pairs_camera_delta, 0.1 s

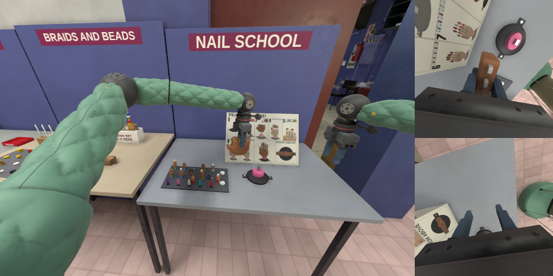R 513 78 615, 0 90 44, -11 44 -89, 53. L 172 26 766, -1 90 43, 12 43 -89, 28. Camera 522, 0 -90 -44

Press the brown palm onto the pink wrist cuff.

R: position x=+0 y=+0 z=+0 | L: position x=+51 y=+6 z=-19 rotation rx=+0.0 ry=+7.0 rz=+3.2 grip=-28
